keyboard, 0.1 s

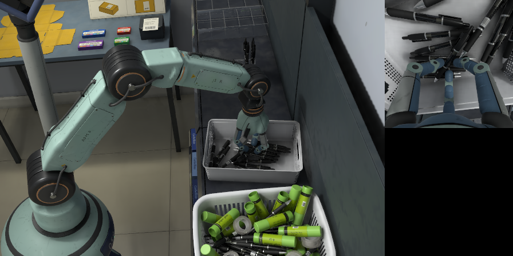R 103 984 918, 1 100 -1, -62 1 79, 21, tips 0 -19 146, 16 9 146, -15 9 146. Base. Camera 1012, -6 69 72, 100 8 0

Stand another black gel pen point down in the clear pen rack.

> z2
